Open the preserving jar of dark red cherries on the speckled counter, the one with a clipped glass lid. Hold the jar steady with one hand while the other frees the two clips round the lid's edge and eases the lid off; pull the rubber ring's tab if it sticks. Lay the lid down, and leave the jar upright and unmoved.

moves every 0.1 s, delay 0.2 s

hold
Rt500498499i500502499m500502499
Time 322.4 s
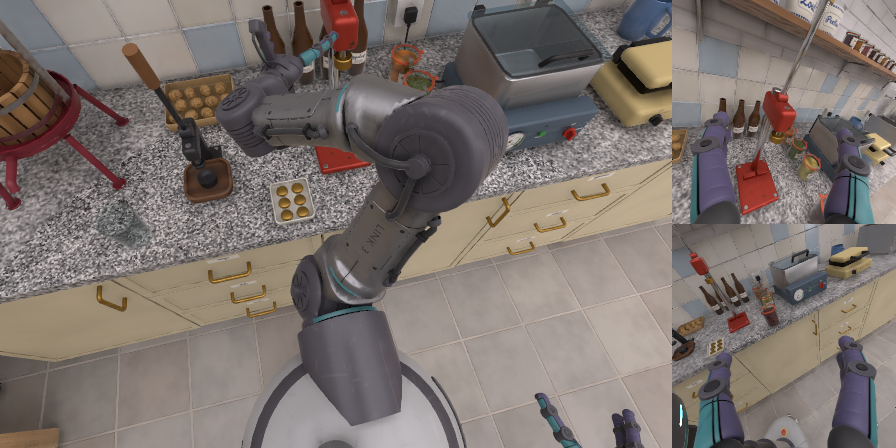C564 R571611245513535593597517480083t500450596i508549597m492549597e557581152 L489580361526510596595477477083t500550596i508451597m492451597e523556294

Rt500491495i500509495m500509495
Rt500483489i500517489m500517489
Rt500481485i500521485m500521485
Rt500485487i500516487m500516487
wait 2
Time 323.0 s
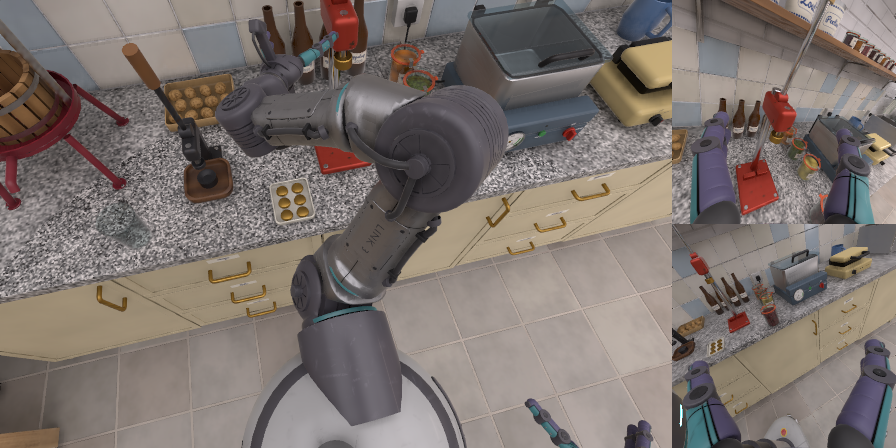C564 R571611245513535593597517480083t500431583i508570583m492570583e557581152 L489580361526510596595477476083t500550596i508451597m492451597e523556294

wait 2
Lt500502499i500498499m500498499
Lt500509496i500491496m500491496
Lt500517489i500483489m500483489
Lt500519485i500480485m500480485
Lt500515487i500485487m500485487
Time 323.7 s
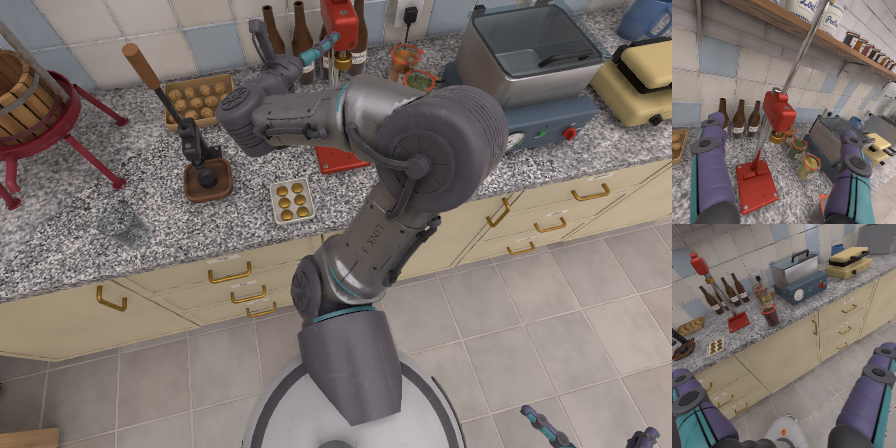C564 R571611245513535593597517480083t500427579i508570582m492570582e557581152 L489580361526510596595477476083t500555594i508445594m492445594e523556294

hold
Li500496496m500496496
hold
Li500500501m500500501
L508513501500507503500t500497503i500505504m500505504
L519533504499517507500t500493506i500508507m500508507
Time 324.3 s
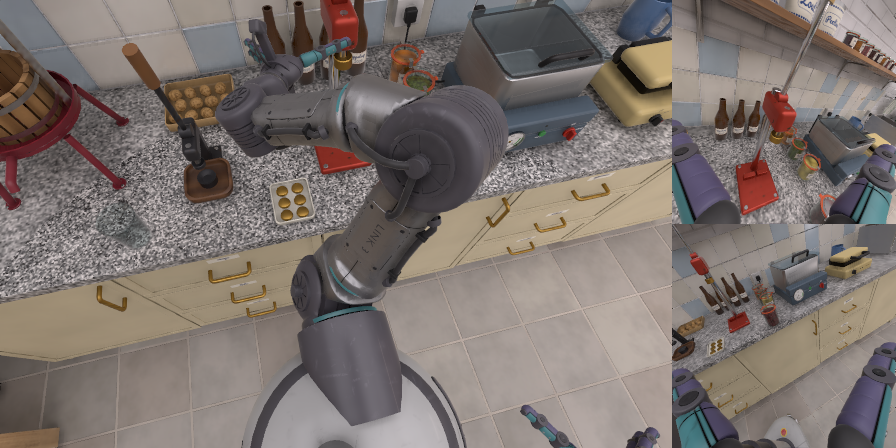C564 R571611245513535593597517480083t500427579i508571582m492571582e557581152 L489580361526510596595477476083t500573579i508427580m492427580e523556294

L527546506498524509500t500490509i500509507m500509507
L529549506498526509500t500493506i500510507m500510507e483509536
L530549506498526510500i500510507m500510507e487515539
L530550506498526510500t500497502i500505504m500505504e490519539
L530550506498526510500t500494503i500504502m500504502
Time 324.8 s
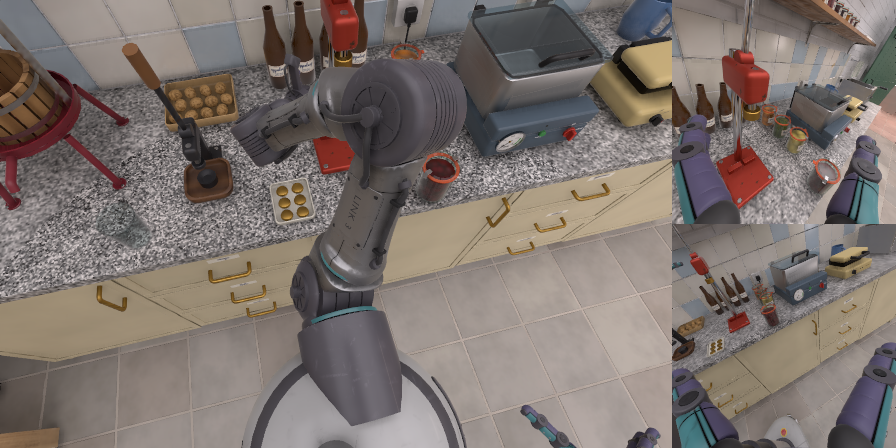C564 R571611245513535593597517480083t500427579i508571582m492571582e557581152 L503602364559519578580490441083t500562589i508441591m492441591e515559309

L530549506498526510500t500496502
L530549506498527510500t500497502i500502501m500502501
L530549506498526510500t500498501
L530549507498526510500t500498501
L531549507498526510500e505534522
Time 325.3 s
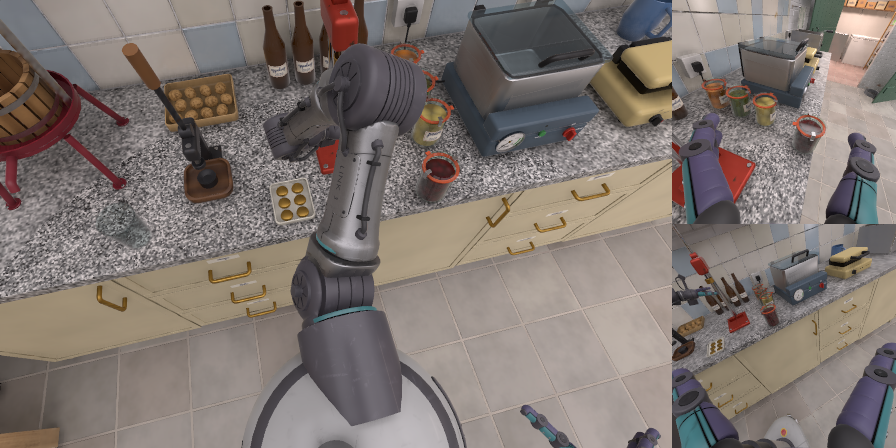C564 R571611245513535593597517480083t500427579i508571582m492571582e557582152 L520629366584534542544499410083t500557592i508445593m492445593e513572326

L531549506498526510500
L530549506498526510500
L522536505499519507500
L510516503
L502502500500502501500
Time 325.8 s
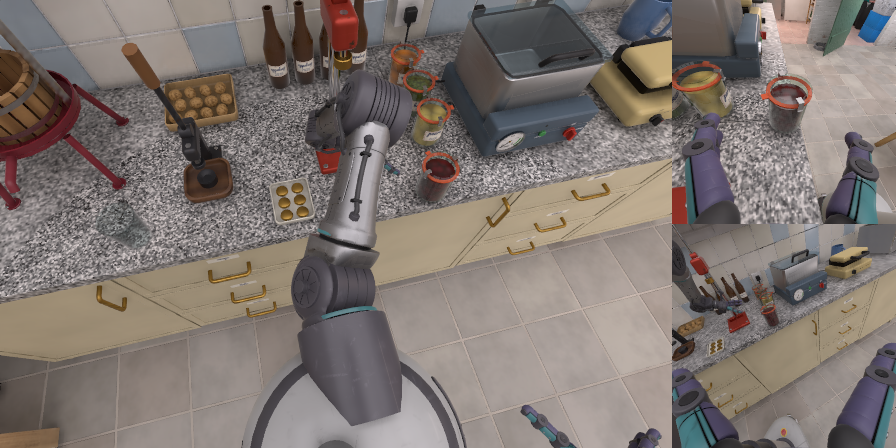C564 R571610245513535593597517480083t500427579i508572581m492572581e557581152 L535654368587549501501500400083t500556592i508445594m492445594e514590336

L500499499
Lt500501500i500501501m500501501
L505509500500500495500t500497502i500503501m500503501
L513523498499500488500t500495503i500506503m500506503
L517531497499500484500t500484506i500514505m500514505
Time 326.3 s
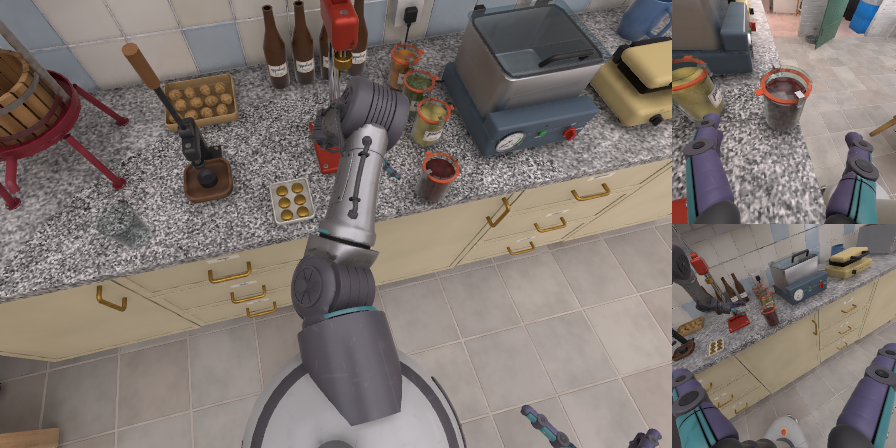C564 R571610245513535593597517480083t500427579i508572581m492572581e557581152 L537656369588548499499500400083t500556593i508446594m492446594e513592337

L518532497500500484500t500499500i500501500m500501500
L516528497500499486500t500503499i500496499m500496499
L512518499500499489500
Re500499500 L509510501501500492500e489523499
L509508501501500494500i500500499m500500499e504518498
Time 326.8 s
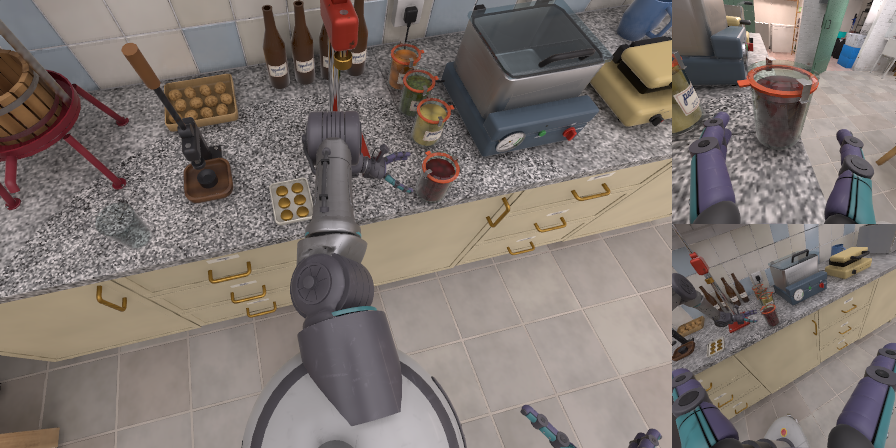C564 R571610245513535593597517480083t500427579i508572581m492572581e557581152 L545670367597523499500499400083t500552595i508448596m492448596e498611341

L509509500500500494500e514517498
L510510499499500494500
L514510499499500496500
L519509499500500497500
L522508499500500498500
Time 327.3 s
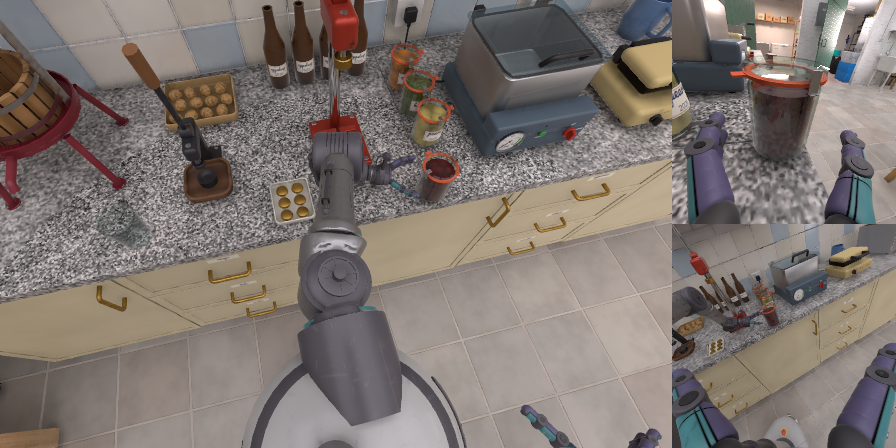C564 R571611245513535593597517480083t500427579i508572581m492572581e557581152 L551675367599514499499499400083t500553594i508448595m492448595e505621340

L522507499500500498500
L523505500500500498500
L521504500500499498500
L512503500
L504501499500500499500
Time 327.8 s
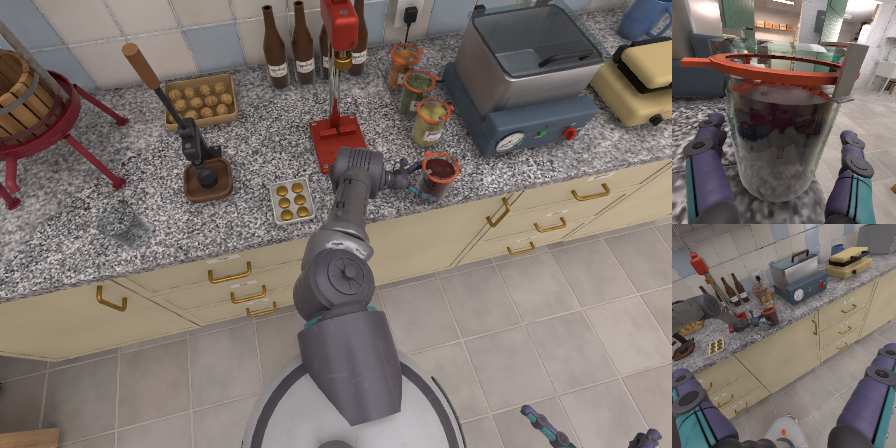C564 R571611245513535593597517480083t500427579i508572581m492572581e557581152 L562678367600510500500500400083t500553594i508448595m492448595e513628337

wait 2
Lt500496501
Lt500493502i500503502m500503502
Lt500494501
Lt500494501i500498500m500503502
Lt500496500i500498499m500498499
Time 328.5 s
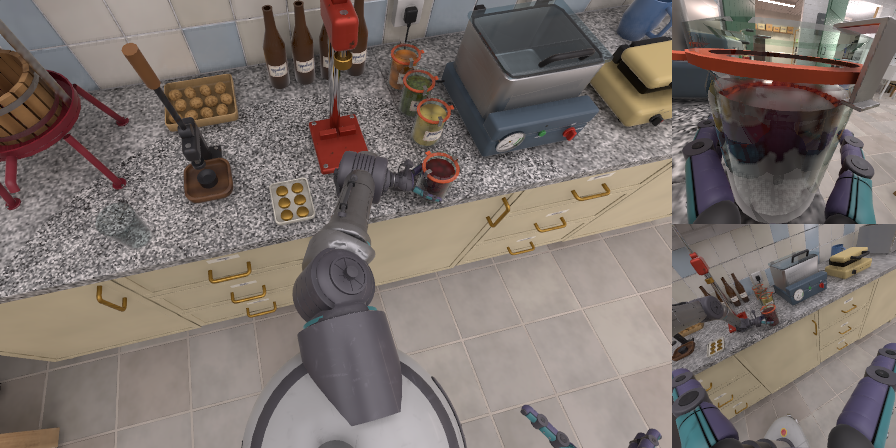C564 R571611245513535593597517480083t500427579i508572581m492572581e557581152 L563679367600509500500499400083t500548596i508448595m492449595e514629337

Lt500497500m500498499
Lt500497499
Lt500498500
Lt500498500
Lt500498500
Lt500497500
Lt500493502i500507503m500508503
Lt500478501i500520506m500521506
Lt500464495i500531505m500532505
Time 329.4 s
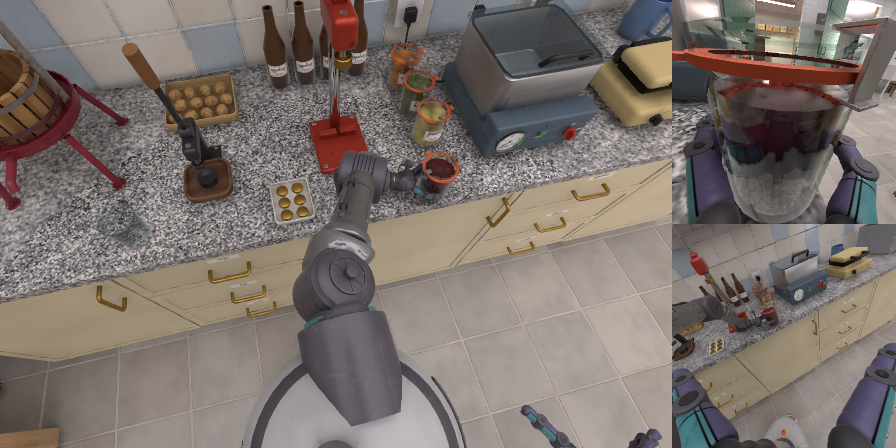C564 R571611245513535593597517480083t500427579i508572581m492572581e557581152 L563679367600509500500499400082t500541596i508447595m492448595e514629337

Lt500461493i500529504m500531504
Lt500459490i500529504m500532504
hold
Lt500460490
hold
R500500501500499498500t500502502i500499501m500499501
R500504503499496493500t500505505i500496504m500496504 L500497501
R501508505498492487500t500508507i500493506m500493506 L500495501
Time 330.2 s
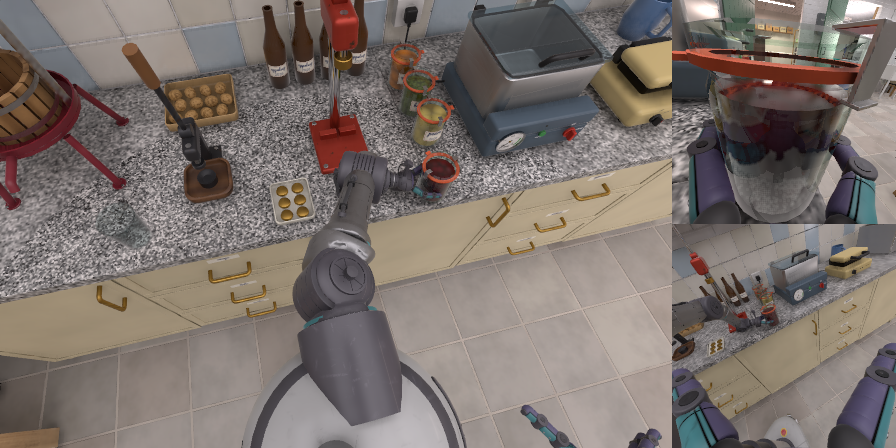C564 R571611245513535593597516480083t500428579i508571582m492571582e557581152 L563679367600509500500499400076t500539596i508452596m492452596e514629337

R502509506498490485500t500510508i500491506m500491506 L501490501
R501509506498490484500t500509507i500494504m500494504 L500487499
R500509506498490484500t500507505i500498500m500498500 L500486494
R501509507498490484500t500507505i500512489m500512489 L501486488501502500500
R501509507498491484500t500509506 L503489475500504500500
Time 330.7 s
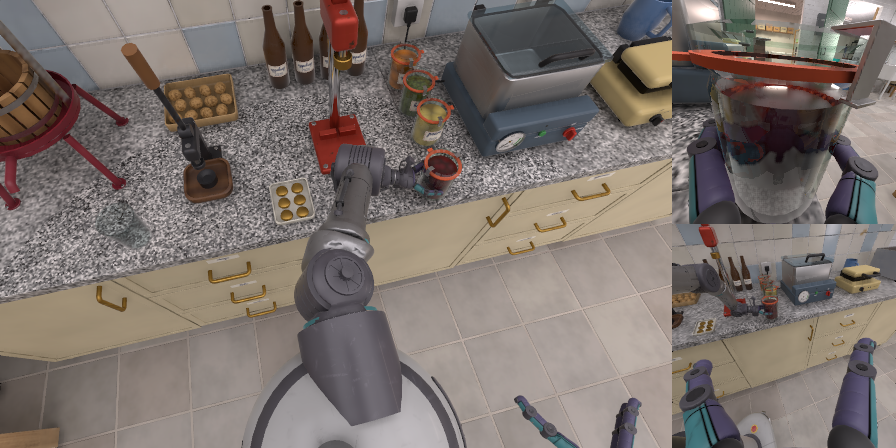C564 R571615248507536593599489497083t500440589i508559592m492559592e562583156 L563675366600509500500499400076t500539596i508452596m492452596e512623338

R501509506498491484500t500511505 L505492463500506500500
R501510506498490484500t500511504 L507493455500508500500
R501510506498490484500t500510501 L507494453500508500500
R501509506498490484500t500505500 L507495453500508500500e499492501
R501509506498491484500t500503500 L507495453501508500500
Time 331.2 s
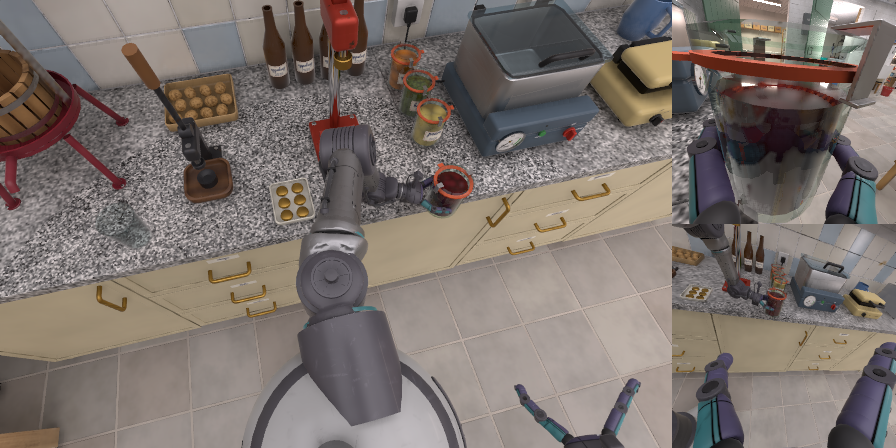C564 R572620252501538592591461515083t500454596i508571582m492571582e566585161 L566671347599509489489499401076t500539596i508452596m492452596e506615340

R501509506498491484500t500502500 L507495453501508500500
R501509507498490484500t500506500 L507495453500508500500
R501509507497490484500t500508500 L507495453500508500500
R501509507498491484500t500507500 L507495454500508500500i500528504m500531504
R500509506498491485500 L507495454500507500500
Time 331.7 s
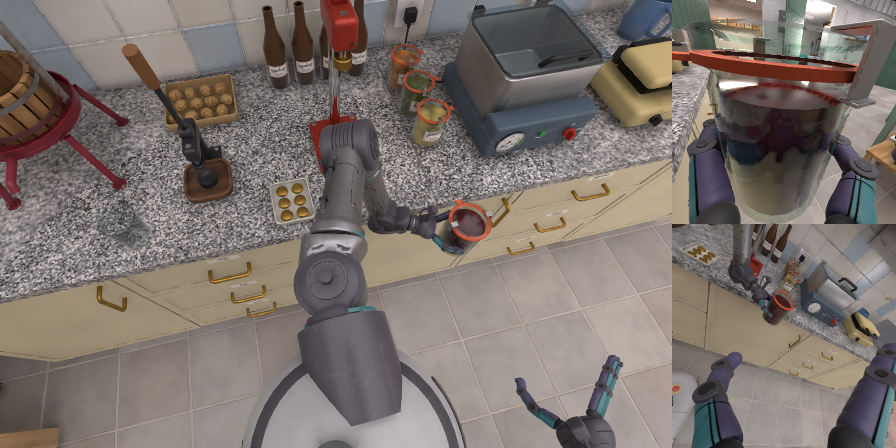C564 R573626256497543590571438532083t500462596i508571582m492571582e570585167 L570669322597509476475500403076t500539596i508452596m492452597e509613340

R500509506498490485500 L507496453500507500500
R501509507498490484500 L507495453500508500500
R501509507498491484500 L507495454500508500500
R501509507497491484500 L507495453500508500500
R501509506497490484500t500495502i500499501m500499501 L505495457500507500500
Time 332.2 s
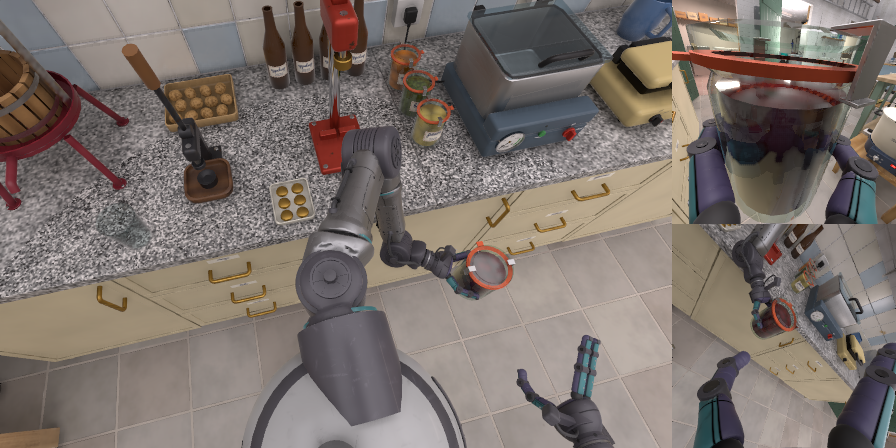C564 R573631260494548588544422545083t500466596i508572581m492572581e573585173 L573667297592509463463500407076t500539596i508452596m492452596e519615338

R501509506498490484500t500508503i500493507m500493507 L503496474
R500509507498491484500t500493499i500499501m500499501 L501498491
R500509508498491484500t500496498i500497502m500497502
R500509507498490484500t500498498i500495503m500495503 L499499500500501499500t500459490i500527504
R501509506498490484500t500503499i500494504m500494504
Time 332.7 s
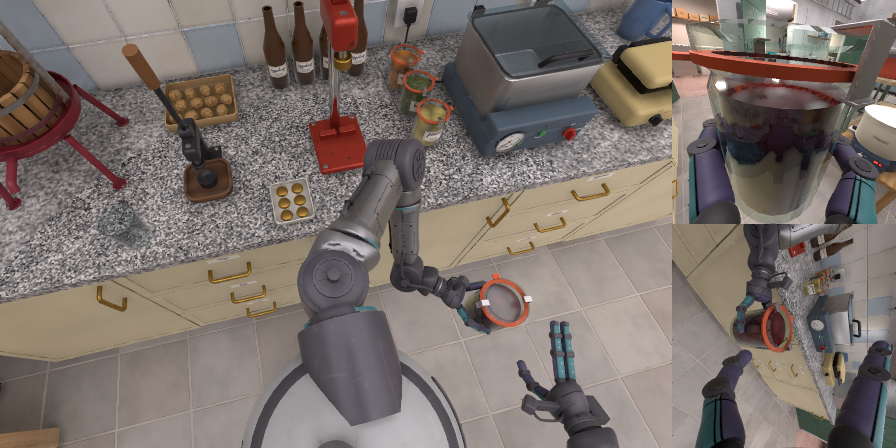C564 R574636264494554584511417554083t500463597i508567586m492567586e574585180 L575666286590509457457500410076t500539596i508452596m492452596e526617335

R501508506498491486500t500504500i500496502m500496502
R500505504498495491500t500502500i500499499m500499499
Ri500513488m500513488
hold
Ri500512489m500512489
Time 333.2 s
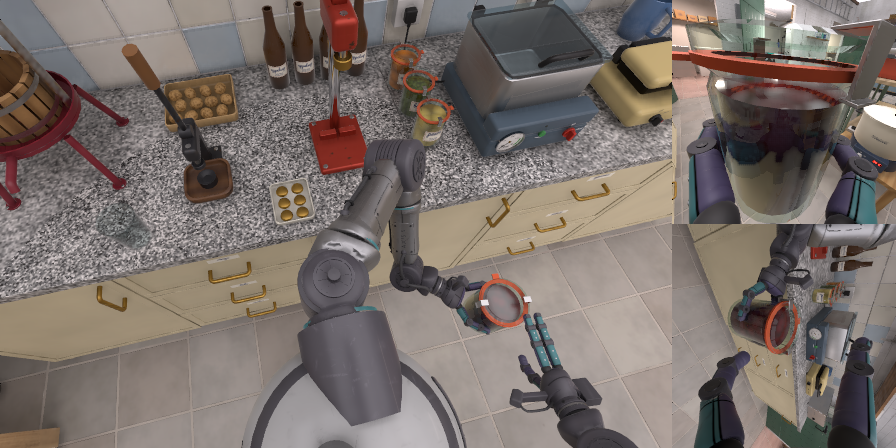C564 R574640266495558582487419557083t500466596i508561591m492561591e575584185 L575667285590509456456500410076t500539596i508452596m492452596e526617334

hold
Rt500499500
Rt500505503i500495505m500495505
R499499499t500521500i500487511m500487511
Rt500531495i500481514m500481514 Li500526504m500530504
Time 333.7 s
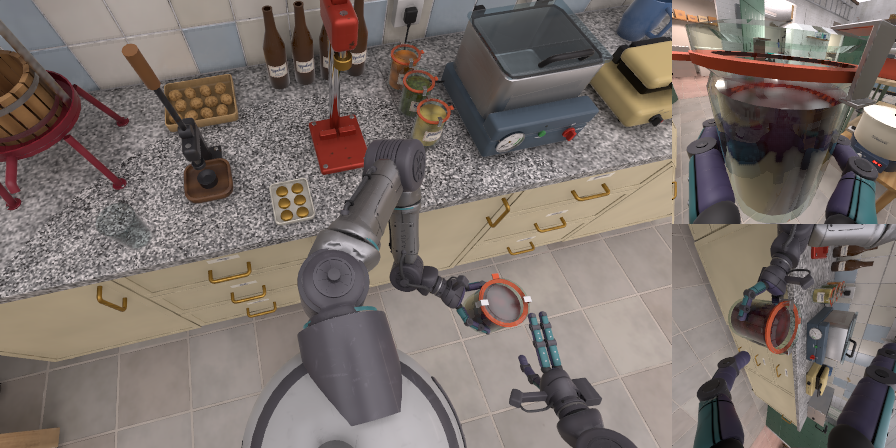C564 R574640266495558582488419557083t500466597i508571582m492571582e575584185 L575667286590509456456500410076t500539596i508452596m492452596e526617335

Ri500482511m500482511
Rt500472499i500509492m500509492
Rt500467502i500512491m500512491
Rt500475500i500508494m500508494
Rt500497497i500497501m500497501
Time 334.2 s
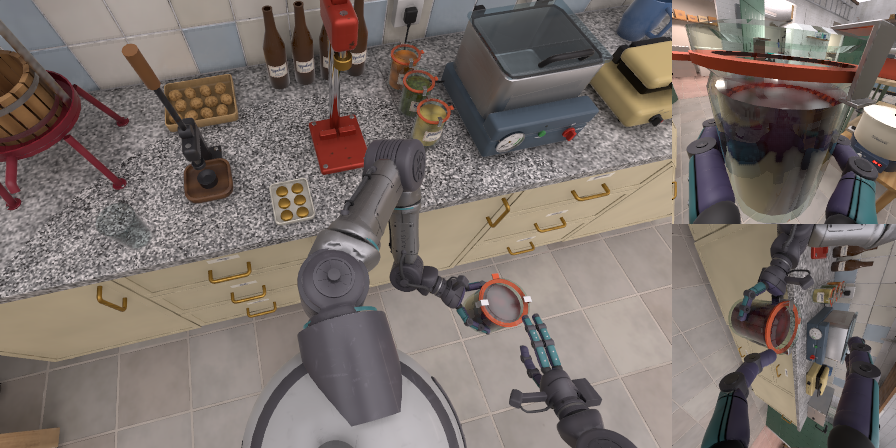C564 R574639266495558582488419557082t500470599i508563589m492563589e575584185 L575667286590509456456500410076t500539596i508452596m492452596e526617335

Rt500506498i500491505m500491505
Rt500505500i500491506m500491506
Rt500502500i500490506m500490506
Rt500499500i500489505m500489505
Rt500499500i500488503m500488503
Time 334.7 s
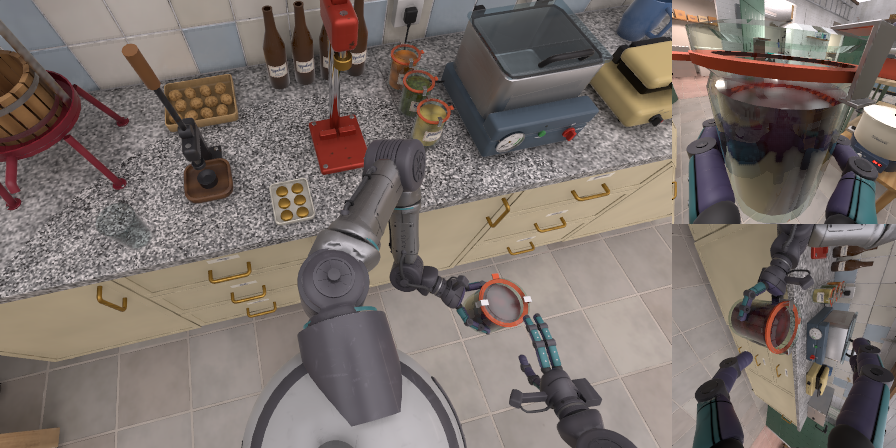C564 R574639266495558582488419557075t500469596i508555594m492555594e575584185 L575667286590509456456500410076t500539596i508452596m492452596e526617335

Ri500490501m500490501 Li500525504
Ri500490500m500490500
Rt500501500i500491500m500491500
Rt500502500i500490500m500490500
Rt500503500i500489500m500489500
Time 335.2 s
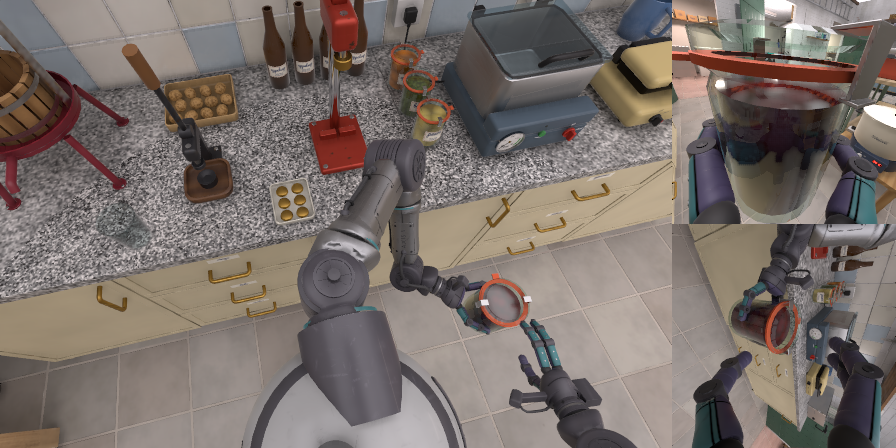C564 R574639266495558582488419557059t500468596i508538596m492538596e575584185 L575667286590509456456500410076t500539596i508452596m492452596e526617335

Rt500504500i500488500m500488500
Rt500505500i500494500m500494500
Rt500506500i500495500m500495500
Rt500508499i500490499m500490499
Rt500499500i500499500m500499500
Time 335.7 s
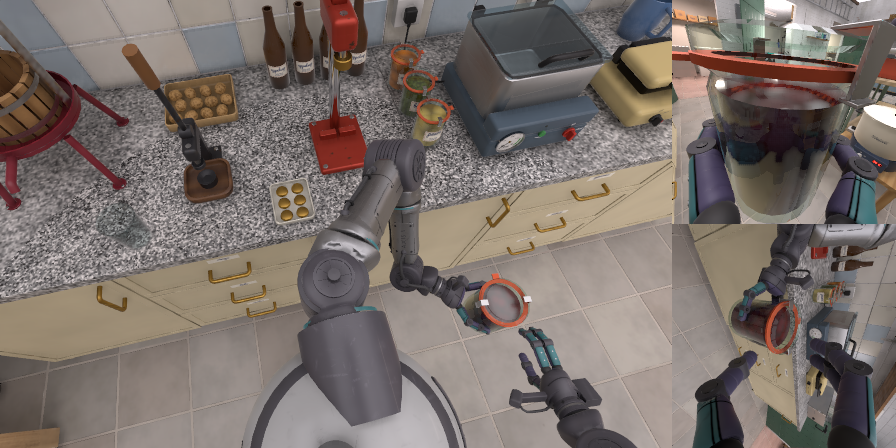C564 R574639266495558582488419557041t500474596i508526597m492526597e575584185 L575667286590509456456500410076t500539596i508452596m492452596e526617335

R502501503500498500500t500501500i500500501m500500501
R511506511500492498500t500499500
R520512519500487496500i500501500m500501500 Lt500458490i500524505
R523514523499484496500
R523514523499484496500e508528526
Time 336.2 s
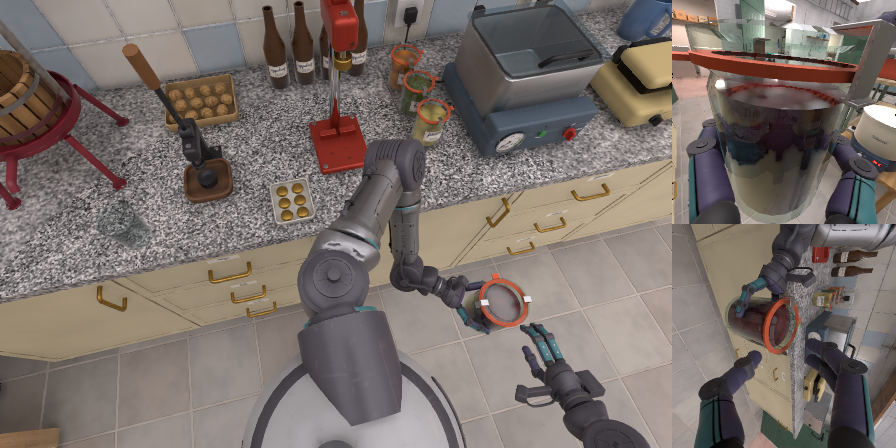C564 R579642270488558581480419555036t500476596i508523597m492523597e577590188 L575667286590509456456500410076t500539596i508452596m492452596e526617335

R521514523500485496500 L499498500
R516514523500487496500
R507514521
R499513518
R496508514
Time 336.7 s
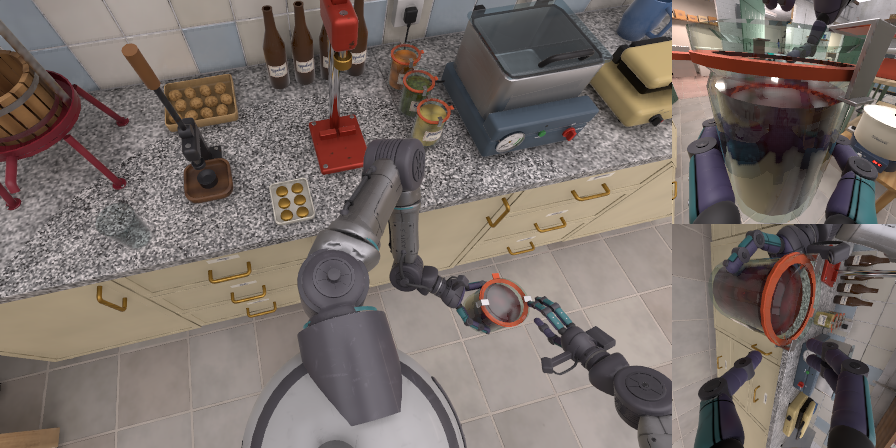C564 R588649281473560575463422549036t500476596i508523597m492523597e580601200 L575666286590509456456500410076t500539597i508451596m492452596e526617335

R495504510
R494501508500500500500
R494501506 Li500524505m500529505
R497500503
hold
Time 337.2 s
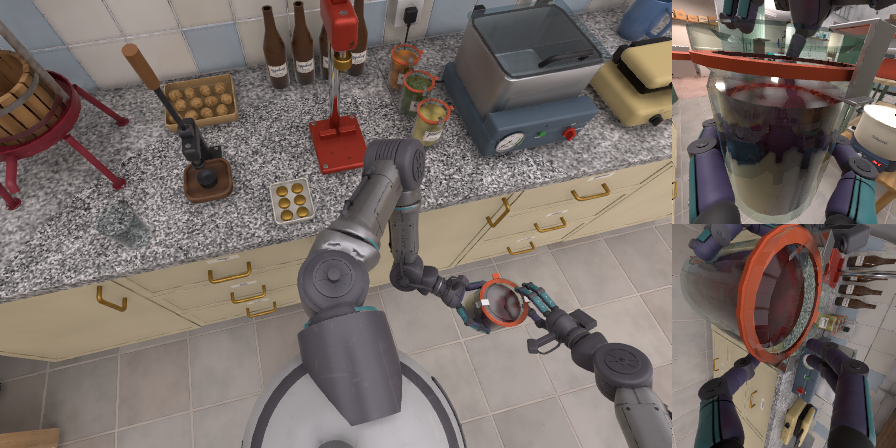C564 R585653288473560575462422549036t500476596i508523597m492523597e579605208 L575666286590509456456500410076t500539597i508451596m492451596e526617335

hold
R499500501t500502500i500498500m500498500
Rt500506500i500494500m500494500
R500499501t500509500i500491500m500491500
Rt500506500i500499500m500497500
R500499500t500506498i500495499m500497499
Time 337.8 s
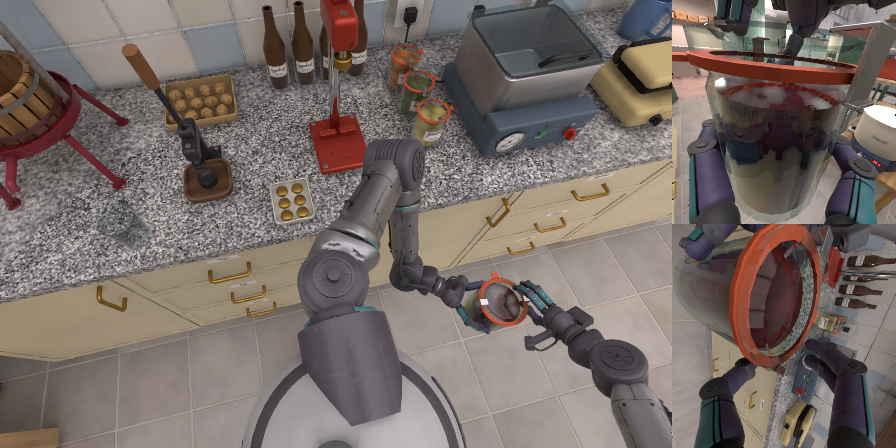C564 R585653289473560575462422549031t500478596i508521597m492519597e578606208 L575666286590509457456500410076t500539597i508451596m492451596e526617335

R500499500
R501499500t500508498i500492499m500495499 Li500523505
R501499500
Rt500507498i500492498m500495499
R501499500500500499500t500508498i500489497m500495499
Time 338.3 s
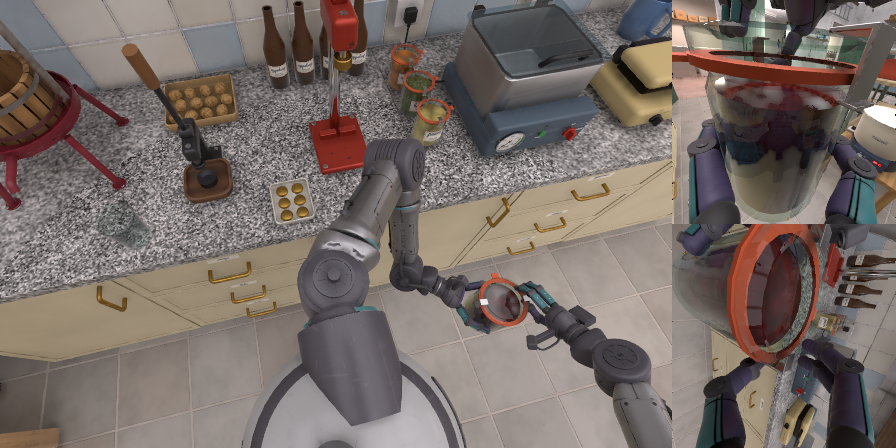C564 R586652289473560575462422549023t500483595i508520597m492514596e578606209 L575666286590509457456500410076t500538597i508451596m492451596e526617335

Rt500509498i500488497m500495499
R502499500t500510497i500487497m500496499 L499499500501500501500
Rt500511496i500485496m500496498
R502498500t500512496i500484496m500496499
R502498499t500513495i500483495m500496499
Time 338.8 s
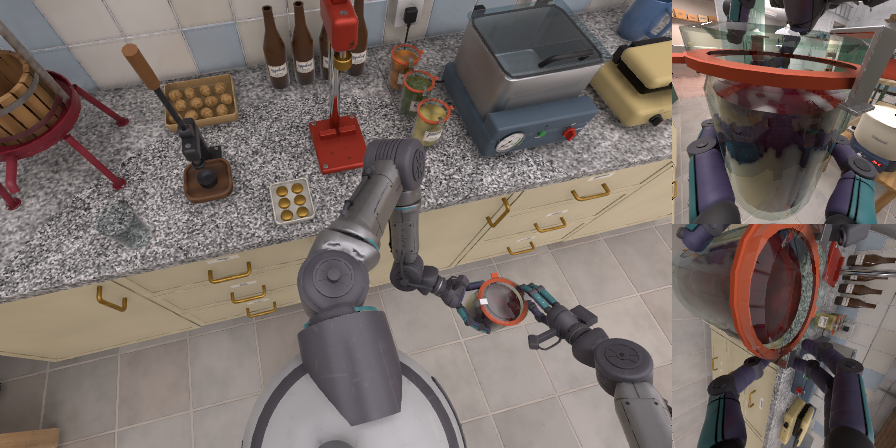C564 R586652289473560575462422549018t500485595i508519597m492508594e578606209 L575666286590509456456500410076t500538597i508451596m492451596e526617335

R502498499t500514494i500483495
R501499500t500508497i500489497m500499500
R501499500t500505498i500492498m500501501
Rm500502501
Rt500504499i500493499m500502501
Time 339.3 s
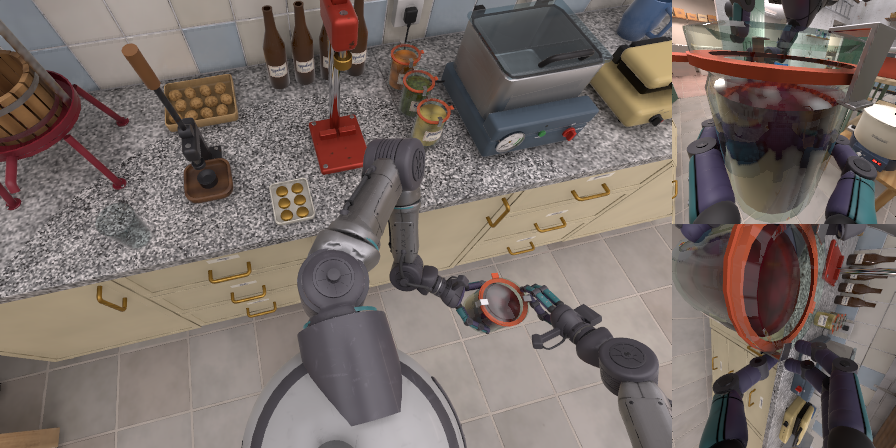C564 R588651289473560575462422549008t500490594i508514596m492505594e578606209 L575667286590510456456500410076t500538597i508451596m492451596e526617335

Rt500503499i500494499m500503501
Rt500502499i500495499
hold
R503500500t500498500i500499500m500505501
R505500500t500492501i500505500m500511502
R504500499t500487502i500510501m500514502
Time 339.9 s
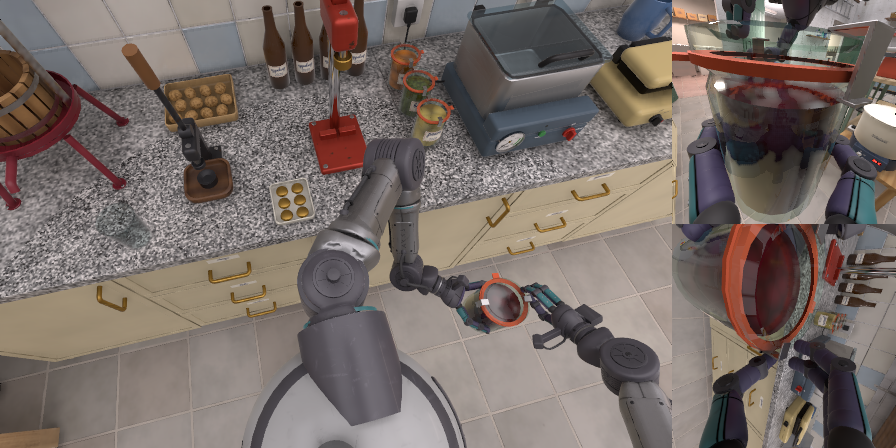C564 R588651289474560575462422549010t500489594i508513596m492509595e578606209 L575667286590510457456500410076t500538597i508451596m492451596e526617335

R501501498t500489501i500510500 Li500522505
Ri500506500
R499502499
hold
hold
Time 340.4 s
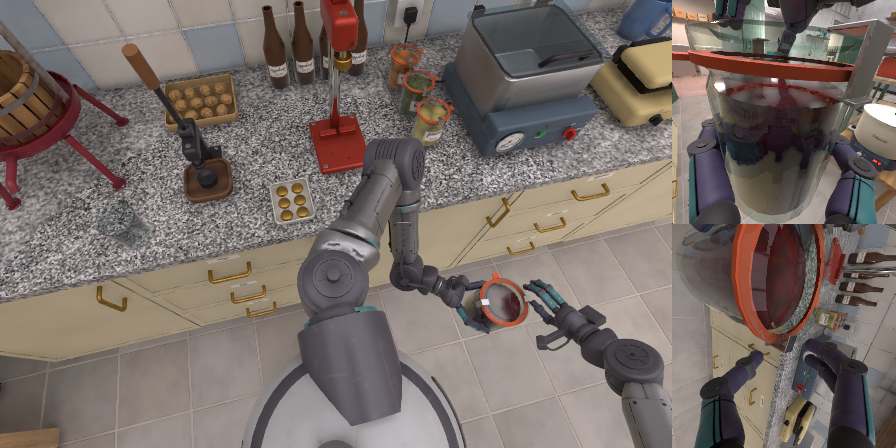C564 R589652289474560575462422549035t500477596i508523597m492522597e578607209 L575666286590510457456500410076t500538597i508451596m492451596e526617335

hold
R497500499 L500498499500500499500
R494500499
R493499499
R493499499
R493500499
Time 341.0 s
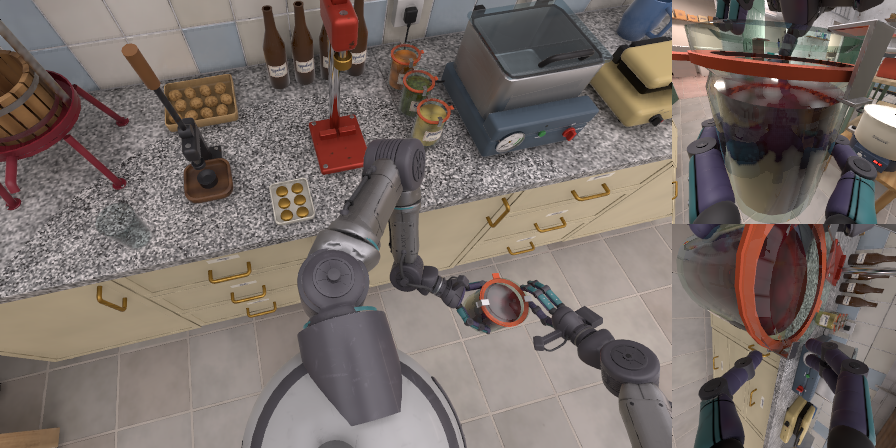C564 R588652289474560575462422549035t500476596i508523597m492523597e578606209 L575666286590509457456500410076t500538597i508451596m492451596e526617335

R493500499499500501500
hold
R498499499500500500500
Li500521505m500529505
hold
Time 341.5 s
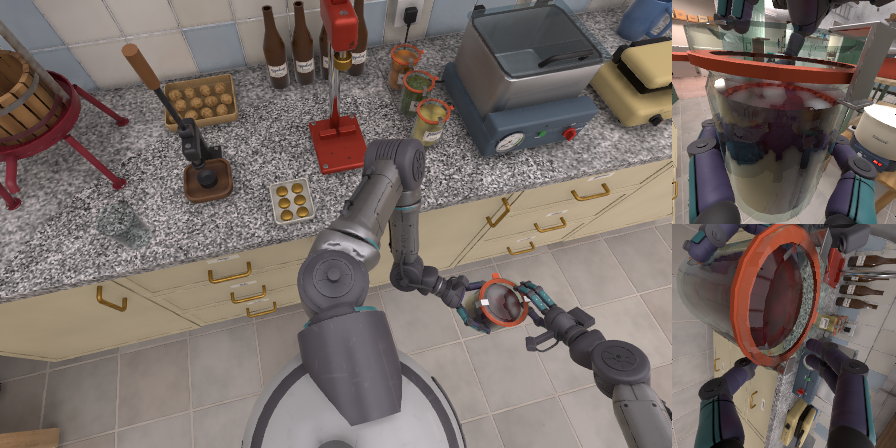C564 R585653288473561575462422550036t500476596i508523597m492523597e578605208 L575666286590509457456500410076t500538597i508451596m492451596e526617335

Rt500502500i500498500m500498499
R500500500t500505500i500495500m500494499
R501499500t500508500i500492500m500491500
Rt500511500i500495500
R500499500t500506498i500495499m500497499
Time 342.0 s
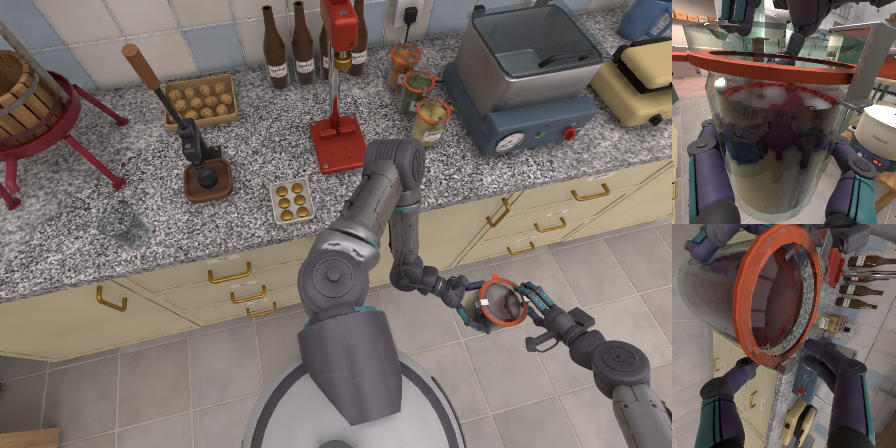C564 R585652288473561575462422550029t500479596i508521597m492518597e578605208 L575666286590509457456500410076t500538597i508451596m492451596e526617335

R500499500
R501499501t500508497i500491498m500493498
Rt500510498i500490498m500493499
Rt500511498i500490498m500493499
Rt500511497i500488497m500495499
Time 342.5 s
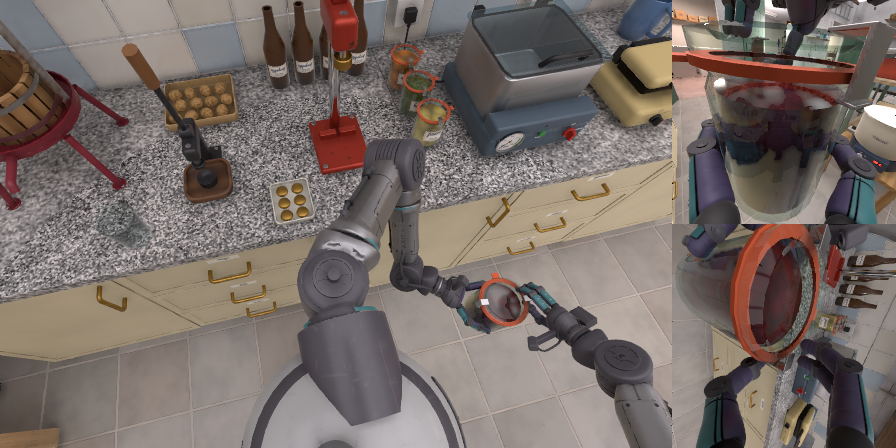C564 R586652288473561575462422550022t500483595i508519597m492513596e578605208 L575666286590509457456500410076t500538597i508450596m492451596e526617335

Rt500511496i500485496
Rt500511496i500484496m500495498
R500499499t500512495i500483495m500495498
R501499499t500513495i500482495m500495498
R501499500t500514494i500481494
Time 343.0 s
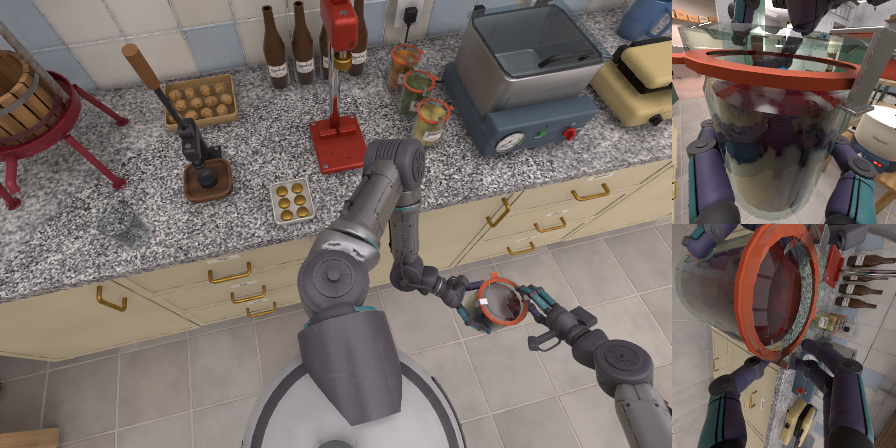C564 R586652288473560575463422550017t500485595i508519597m492506594e578605208 L575666286590509457456500410076t500538597i508450596m492451596e526617335

R501499500t500515494i500480494m500497499 L499499500
R502499500t500516493i500479492m500496498
Ri500478492m500496499
R500500500t500513494i500478491m500494498
Rt500507497i500487496m500498500
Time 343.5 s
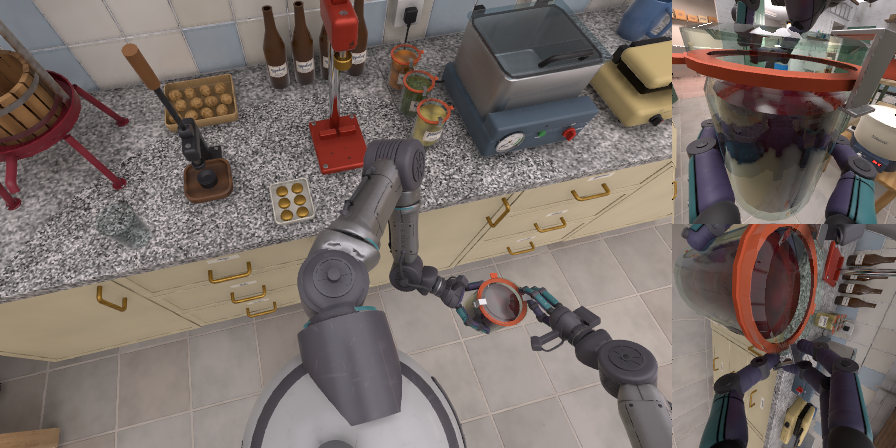C564 R587651288473560575462422550000t500496592i508512595m492502592e578605208 L575667286590509456456500410076t500538597i508450596m492451596e526617335

Rt500501500i500492498m500502501
Rt500496502i500497500m500506503
Rt500496502
R498500500t500493502i500501500m500508502
R497499501t500487503i500507501m500513502
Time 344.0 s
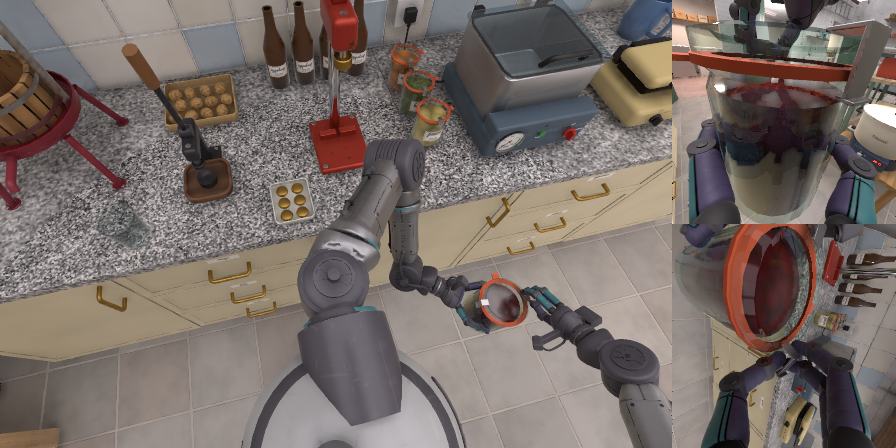C564 R587651288473560575462422550002t500495593i508511596m492505595e578605208 L575667286590509456456500410076t500538597i508450596m492451596e526617335

R497498501t500483503i500511501m500516502
R498496499t500485502i500511501m500513501
R501495493t500492500
R504494486
R504494482i500501500
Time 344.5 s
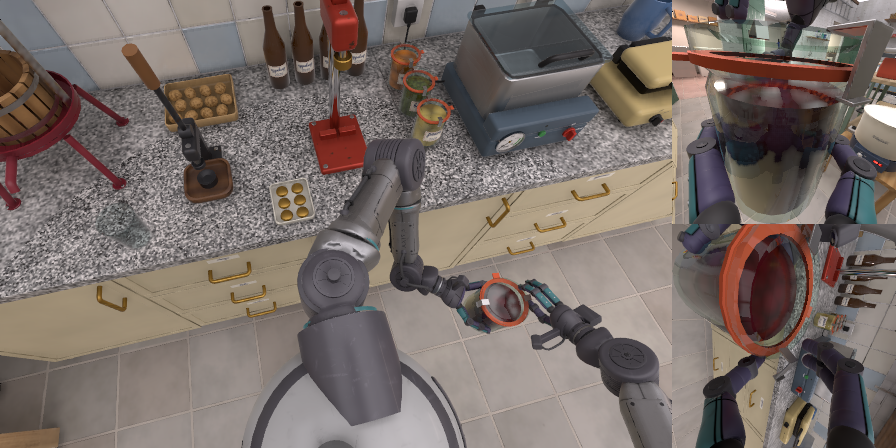C564 R587650288473561575462422550035t500477596i508522597m492522597e578604207 L575666286590509457456500410076t500538597i508450596m492451596e526617335

R502494480500502500500
R495496479499508503500
R488498478499514506500
R483499480499517508500
R481500483500517508500
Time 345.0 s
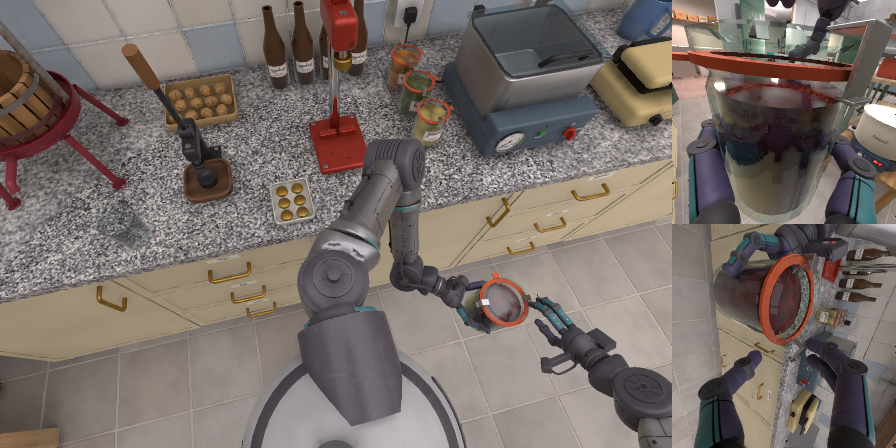C564 R586648277479560577471421554036t500476596i508523597m492524597e580598196 L575666286590509457456500410076t500538597i508450596m492451596e526617335

R478501490499517507500
R476501495499517507500
R475502499499517508500
R477503501499517508500
R479504508499517507500
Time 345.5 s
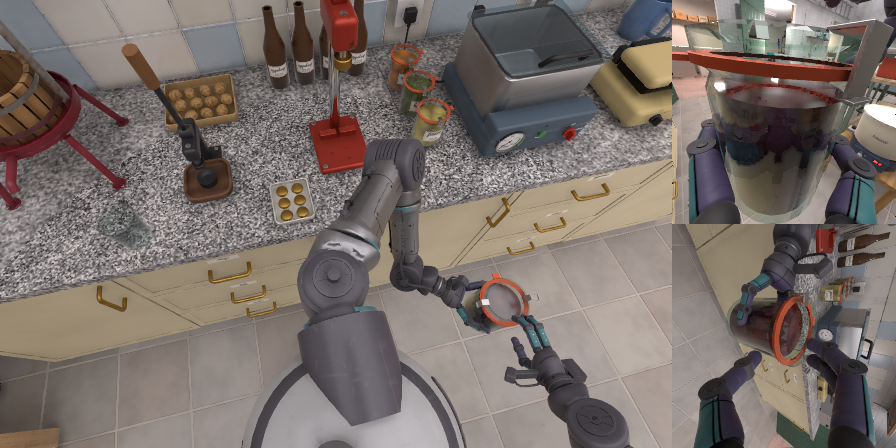C564 R576648273494559580498420559036t500476596i508523597m492524597e578591193 L575666286590509457456500410076t500538597i508450596m492451596e526617335

R482505516499517507500
R484507522499517507500
R487507523500516507500
R493505518500510505500
R499502513
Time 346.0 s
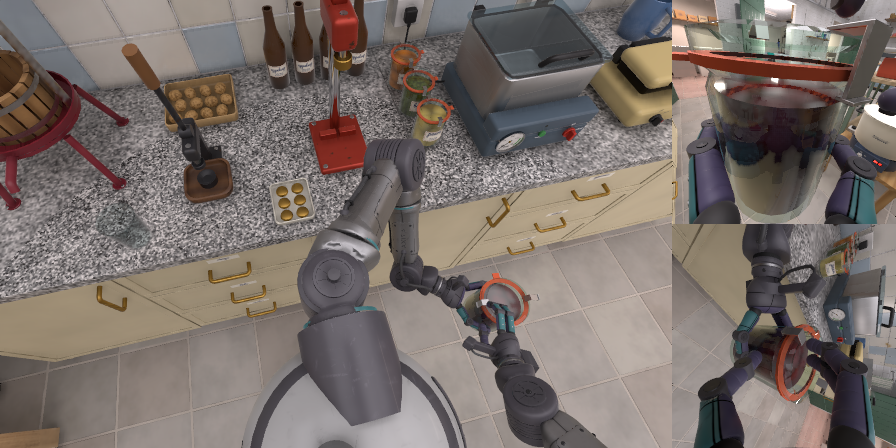C564 R566652281512561578530423556036t500476596i508523597m492524597e574589209 L575666286590509457456500410076t500538597i508450596m492451596e526617335

R503501510
R504501509
hold
hold
Rm500499500
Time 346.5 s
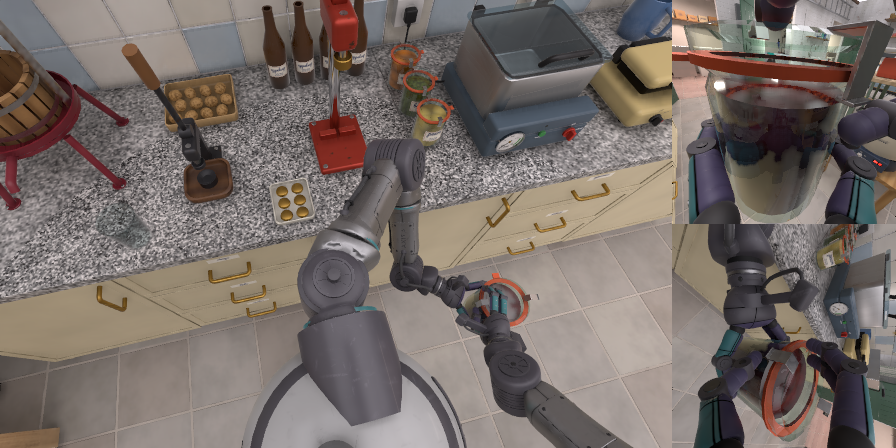C564 R567653287514562578533423555037t500476596i508523597m492524597e573590213 L575667286590509457456500410076t500538597i508450596m492451596e526617335

hold
Rt500502501i500498500
R499498502t500505501i500494500m500500499
R499497503t500508500i500491500m500500499
R499497502t500511500i500494500m500501500
R499498500t500507499i500494499m500500501
Rt500503499
